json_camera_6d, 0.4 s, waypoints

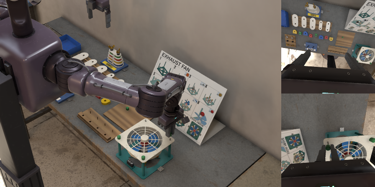R 128 172 1784, 0 76 65, -74 45 -51, 15. L -193 -342 1911, 1 76 65, 73 44 -52, 110. Base. Camera 1452, -1 -76 -65
{"right": {"position": [0.128, 0.172, 1.784], "rotation": [0.678, 0.480, -0.557, -0.735, 0.446, -0.510], "gripper": 0.015}, "left": {"position": [-0.193, -0.342, 1.911], "rotation": [0.682, -0.482, 0.551, 0.732, 0.441, -0.520], "gripper": 0.110}, "base": [0.000, 0.000, 0.000]}

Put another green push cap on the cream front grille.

{"right": {"position": [0.131, 0.183, 1.788], "rotation": [0.677, 0.477, -0.561, -0.736, 0.445, -0.510], "gripper": 0.000}, "left": {"position": [-0.193, -0.342, 1.912], "rotation": [0.682, -0.481, 0.551, 0.732, 0.440, -0.520], "gripper": 0.110}, "base": [0.000, 0.000, 0.000]}
